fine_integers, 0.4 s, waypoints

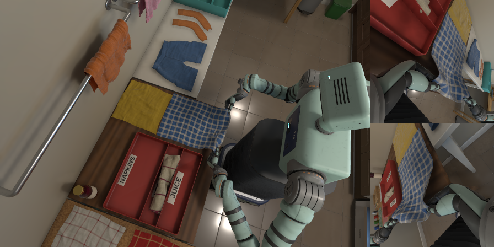R 353 -111 58, 0 100 -1, 57 -1 -82, 0, tips 11 38 104, 18 40 105, 3 40 106. L 359 109 63, 0 -100 0, -57 0 82, 0, tips 12 -33 105, 19 -43 106, 4 -35 103. Base. Camera 497 423 1024, 4 -38 -92, -95 -31 8
35320,-11100,5771,-15239,-4781,-4766,0,1077,3792,10351,1796,4015,10483,340,3957,10578,35913,10889,6312,15145,-4733,4788,0,1249,-3346,10548,1873,-4268,10572,398,-3457,10315,0,0,0

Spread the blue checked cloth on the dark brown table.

34945,-11102,5213,-15249,-4767,-4745,0,1866,7148,8112,1478,1605,9038,510,2605,9721,35621,10923,5675,15158,-4732,4781,0,1819,-7359,8071,1374,-1517,8952,460,-2619,9733,-1,-60,-2
